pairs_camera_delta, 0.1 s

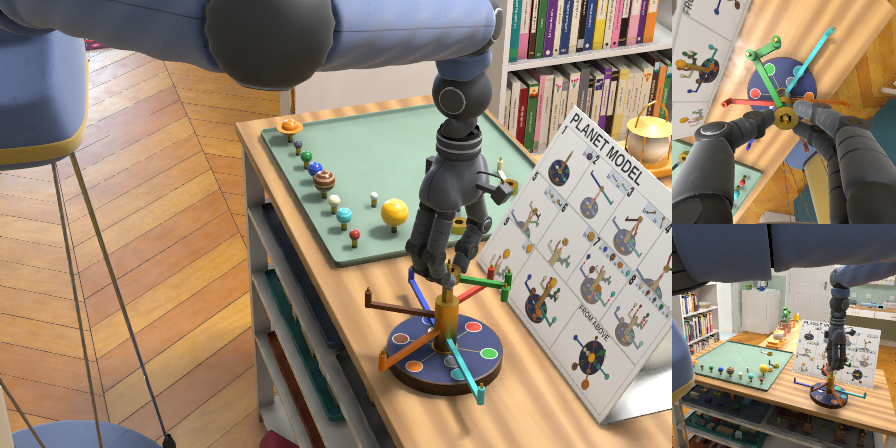R 160 59 1565, -1 87 49, -71 34 -61, 21, tips 0 -22 176, 15 21 177, -15 23 177. Base. Camera 1047, -1 -85 -53

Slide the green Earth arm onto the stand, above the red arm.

position x=-1 y=+16 z=+10 rotation rx=+0.1 ry=+0.1 rz=-0.2 grip=-15 thumb thumb_x=+0 thumb_y=+23 thumb_z=-10 index index_x=+0 index_y=-18 index_z=-7 middle middle_x=+0 middle_y=-21 middle_z=-8 | base forward=+0 left=+0 turn_left=+0.0
